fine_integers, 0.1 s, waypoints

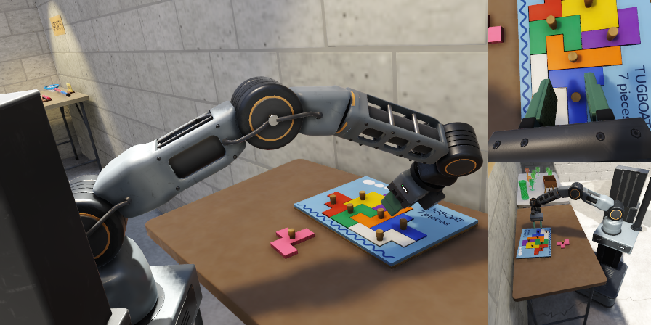R 341 -500 77, 52 42 -74, 63 -78 0, 38. Base. Camera -474 -359 502, 92 18 -34, 13 -98 -16
34141,-50049,7734,-25758,-9113,-9906,3811,0,0,0

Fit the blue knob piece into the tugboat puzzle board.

33034,-48377,12305,-25826,-9136,-9761,3811,10,0,1
